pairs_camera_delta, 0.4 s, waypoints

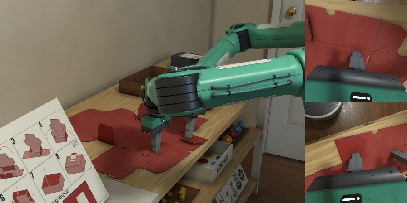R 125 115 1541, -17 98 13, -53 2 -85, 0. L 11 154 1450, -2 93 36, -56 28 -78, 0. Base. Camera 664, 2 -94 -35

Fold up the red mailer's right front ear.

R: position x=-17 y=-33 z=+55 rotation rx=+8.5 ry=+2.1 rz=-5.1 | L: position x=+0 y=+6 z=+1 rotation rx=-0.4 ry=-0.5 rz=-0.3 grip=+5 | base forward=+0 left=+1 turn_left=+0.0
